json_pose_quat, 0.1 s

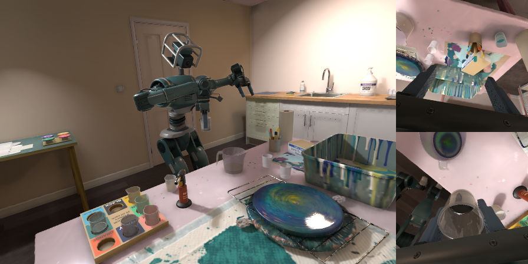R 398 -250 287, 0 0 -100, 65 -76 0, 55. L 408 245 389, 49 -13 -86, 26 97 0, 87. Base. Camera 1038 -1091 539, -61 74 -26, 78 62 -7
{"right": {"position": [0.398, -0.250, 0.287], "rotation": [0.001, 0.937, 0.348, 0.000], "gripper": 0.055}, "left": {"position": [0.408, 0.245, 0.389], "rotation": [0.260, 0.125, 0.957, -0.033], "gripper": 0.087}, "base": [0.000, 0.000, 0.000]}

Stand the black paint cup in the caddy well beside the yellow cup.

{"right": {"gripper": 0.048}, "left": {"position": [0.408, 0.246, 0.389]}, "base": [-0.004, -0.018, 0.000]}
